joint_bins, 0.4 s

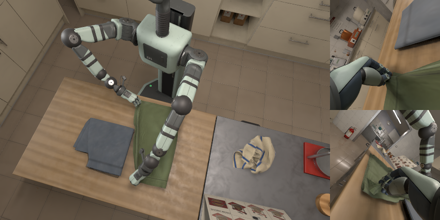R joints 116 30 23 128 -25 -3 -101, 339 -7 37, -2 40 -92, 6 92 39, 0, tips 12 46 100, 20 50 107, 4 33 99, -11 39 102. L joints 107 12 11 55 -5 -16 -34, 714 217 33, 10 5 -99, -92 39 -7, 0, tips 12 -40 102, 19 -44 106, 4 -42 105, -10 -38 102. Torso joints 663. Base. Camera 708 350 1142, -34 -16 -93, -48 88 3

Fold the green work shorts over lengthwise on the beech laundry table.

128 126 127 128 131 130 129 0 128 128 128 128 128 128 128 128 128 128 128 128 125 126 128 125 129 128 129 0 128 128 128 128 128 128 128 128 128 128 128 128 128 128 128 128
